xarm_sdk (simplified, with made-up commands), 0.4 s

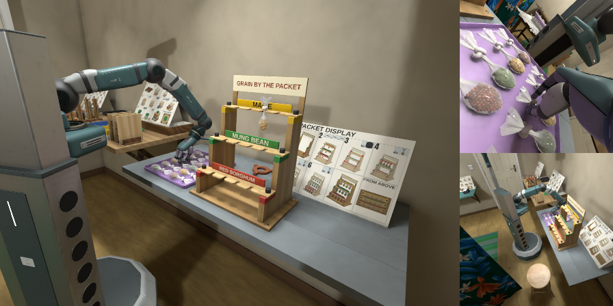R 406 -281 24, -7 18 -98, -86 49 16, 10, tips 15 27 124, 15 60 126, 7 44 73. Base. Camera -580 -690 446, 93 16 -33, 18 -98 4
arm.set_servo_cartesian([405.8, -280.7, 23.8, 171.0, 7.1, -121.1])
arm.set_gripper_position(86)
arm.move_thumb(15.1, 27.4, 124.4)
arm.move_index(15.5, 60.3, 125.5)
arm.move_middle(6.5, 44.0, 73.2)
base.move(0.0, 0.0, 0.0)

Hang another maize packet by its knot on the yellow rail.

arm.set_servo_cartesian([405.9, -283.0, 44.8, 171.6, 7.6, -121.0])
arm.set_gripper_position(0)
arm.move_thumb(16.0, 37.9, 121.6)
arm.move_index(16.5, 51.3, 122.5)
arm.move_middle(6.6, 44.0, 68.9)
base.move(0.1, 0.0, 0.0)
